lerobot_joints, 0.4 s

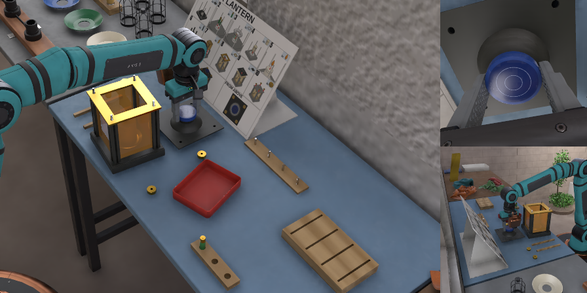R joints 18 12 94 0 74 -85, 741 -224 876, 0 0 -100, -92 40 0, 57. Base. Camera -427 -956 2105, 63 33 -70, 50 -86 4
{"j1.pos": 18.2, "j2.pos": 12.4, "j3.pos": 93.5, "j4.pos": 0.1, "j5.pos": 73.8, "j6.pos": -84.8, "grip.pos": 52, "forward.pos": 0.0, "left.pos": 0.0, "turn_left.pos": 0.0}

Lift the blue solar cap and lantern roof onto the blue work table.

{"j1.pos": 18.2, "j2.pos": 12.6, "j3.pos": 94.7, "j4.pos": 0.1, "j5.pos": 72.3, "j6.pos": -84.8, "grip.pos": 43, "forward.pos": 0.0, "left.pos": -0.1, "turn_left.pos": 0.0}
